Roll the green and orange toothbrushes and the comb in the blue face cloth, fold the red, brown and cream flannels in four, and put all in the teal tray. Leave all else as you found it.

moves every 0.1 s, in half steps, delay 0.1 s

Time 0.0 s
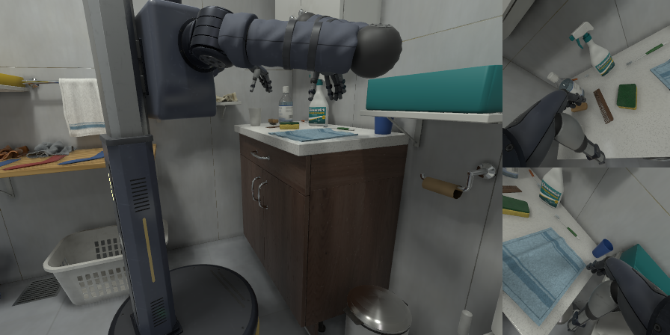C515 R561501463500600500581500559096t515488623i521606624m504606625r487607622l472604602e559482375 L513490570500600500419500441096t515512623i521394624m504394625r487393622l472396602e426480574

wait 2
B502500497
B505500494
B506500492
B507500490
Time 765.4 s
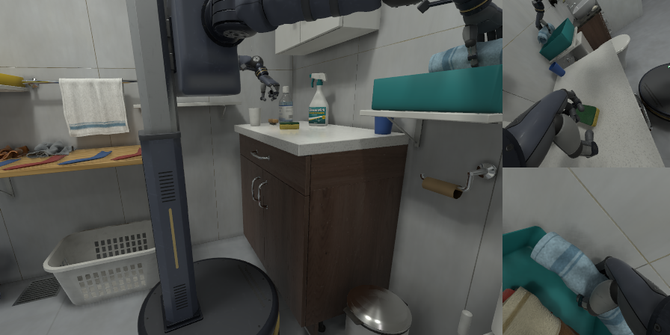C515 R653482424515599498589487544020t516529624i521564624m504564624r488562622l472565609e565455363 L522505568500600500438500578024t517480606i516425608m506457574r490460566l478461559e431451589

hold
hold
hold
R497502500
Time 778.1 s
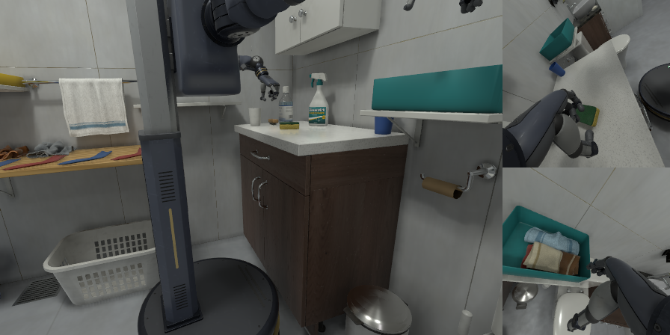C515 R601457396491600501599509490096t515488623i521606624m504606625r488606621l472605602e544448339 L522505568500600500438500578024t517480606i516425608m506457574r490460566l478461559e431451589

hold
hold
hold
hold
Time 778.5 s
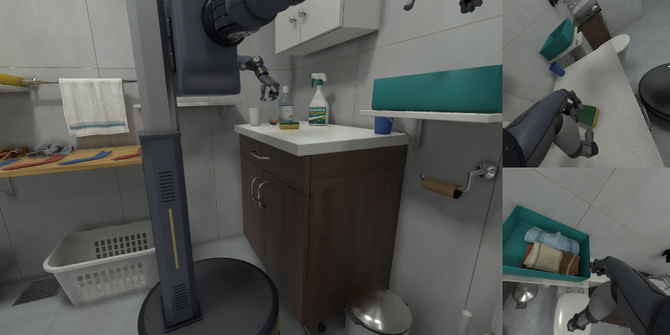C515 R601457396491600501599509490096t515488623i521606624m504606625r488606621l472605602e544448339 L522505568500600500438500578024t517480606i516425608m506457574r490460566l478461559e431451589

hold
hold
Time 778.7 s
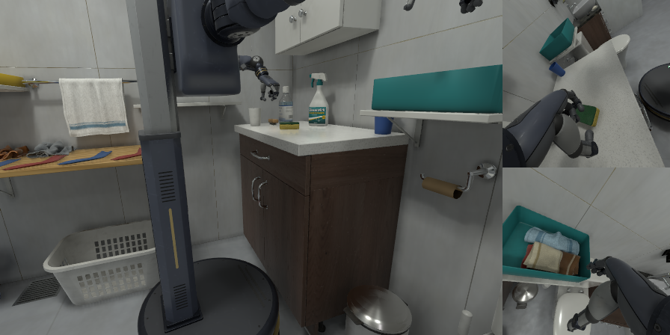C515 R601457396491600501599509490096t515488623i521606624m504606625r488606621l472605602e544448340 L522505568500600500438500578024t517480606i516425608m506457574r490460566l478461559e431451589

hold
hold
hold
hold
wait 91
done
